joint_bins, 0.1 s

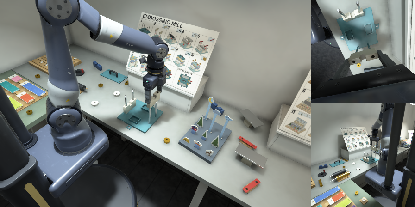R joints 33 16 100 0 64 -123, 366 -195 159, 0 0 -100, 100 0 0, 83. Torso joints 454. Base. Camera -207 -533 702, 65 37 -66, 53 -84 5

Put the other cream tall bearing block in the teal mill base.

128 129 129 128 126 128 170 128 128 128 128
